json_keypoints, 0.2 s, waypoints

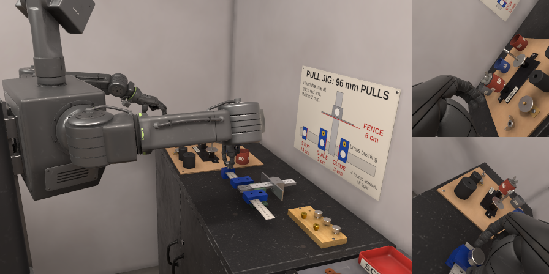R 585 -6 82, 0 0 -100, 31 95 0, 15, tips 10 21 105, 16 59 106, 6 38 59, -8 34 53, -18 34 47. L 513 380 160, 32 12 -94, -90 36 -26, 53, tips 12 -6 104, 20 -72 105, 5 -72 106, -8 -34 56, -18 -33 50. Base. Camera -132 -866 561, 55 77 -33, 81 -58 2
{"right": {"points": [585.2, -5.7, 202.1, 579.9, -22.5, 82.1, 590.8, 11.0, 82.0], "thumb": [9.8, 20.5, 104.9], "index": [16.3, 59.0, 105.5], "middle": [5.7, 37.8, 58.6], "ring": [-8.0, 34.1, 53.4], "little": [-18.2, 34.2, 47.3]}, "left": {"points": [474.3, 365.7, 273.3, 479.9, 393.1, 150.9, 545.7, 366.7, 170.0], "thumb": [12.4, -6.1, 104.5], "index": [19.8, -72.2, 105.3], "middle": [5.4, -72.1, 105.6], "ring": [-8.0, -33.7, 55.7], "little": [-17.8, -32.9, 50.2]}, "base": [0.0, 0.0, 0.000]}

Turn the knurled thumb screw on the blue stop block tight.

{"right": {"points": [585.3, -5.7, 202.0, 581.3, -18.4, 82.0, 589.5, 6.8, 82.0], "thumb": [-3.2, 27.5, 104.9], "index": [27.3, 53.0, 105.5], "middle": [5.7, 37.7, 57.7], "ring": [-8.0, 34.2, 53.5], "little": [-18.0, 34.2, 47.3]}, "left": {"points": [474.5, 365.7, 273.2, 480.0, 393.1, 150.8, 545.8, 366.7, 169.9], "thumb": [12.4, -6.0, 104.5], "index": [19.8, -72.4, 105.3], "middle": [5.4, -72.3, 105.6], "little": [-17.8, -33.1, 49.9]}, "base": [-0.1, 0.1, 0.001]}
